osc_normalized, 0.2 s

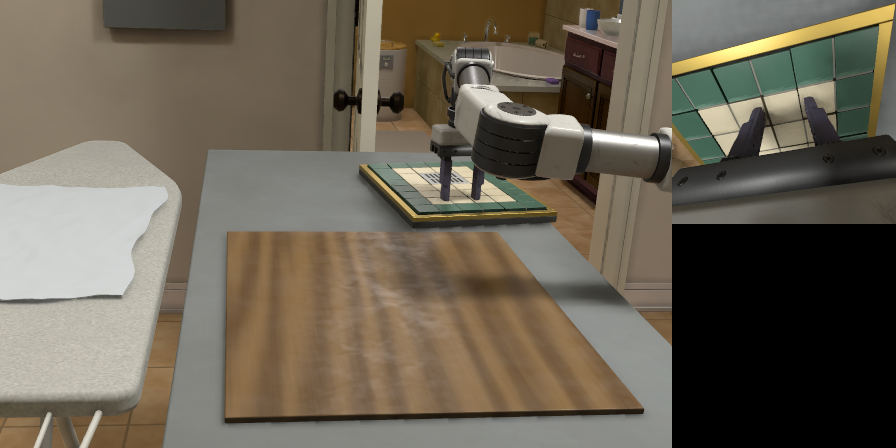R 511 -416 40, 0 0 -100, 100 0 0, 48. Base. Camera 1121 1035 495, -24 -92 -32, -97 24 4

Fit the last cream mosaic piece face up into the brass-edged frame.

[0.000, 0.000, 0.018, 0.000, 0.000, 0.000, 0.13, 0.000, 0.000, 0.000]
